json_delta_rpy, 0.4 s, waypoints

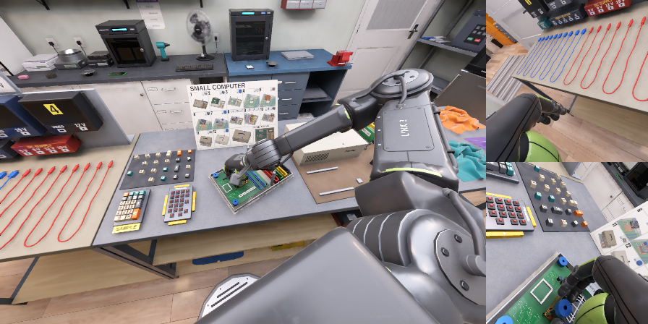R 415 -181 81, -1 -1 -100, 94 35 -1, 27, tips 15 26 124, 24 68 125, 6 68 125, -9 40 66, -21 39 59. L 348 469 220, 0 0 -100, -82 -57 0, 96, tips 15 12 123, 21 -106 124, 4 -106 125, -13 -107 122, -28 -104 102. Base. Head -28 48. Camera 91 -37 574, 59 -32 -74, -47 -88 0

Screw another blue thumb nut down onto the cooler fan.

{"right": {"position": {"x": 1.8, "y": 0.8, "z": 0.3}, "rotation": {"roll": 0.4, "pitch": -0.2, "yaw": 15.2}, "thumb": {"thumb_x": -0.1, "thumb_y": 0.2, "thumb_z": 0.0}, "index": {"index_x": 0.0, "index_y": 0.1, "index_z": 0.0}, "middle": {"middle_x": 0.3, "middle_y": 0.4, "middle_z": 0.0}, "ring": {"ring_x": -0.1, "ring_y": 0.2, "ring_z": 0.0}, "little": {"little_x": -0.7, "little_y": 0.1, "little_z": 0.0}}, "left": {"position": {"x": 0.7, "y": 0.4, "z": -0.6}}}
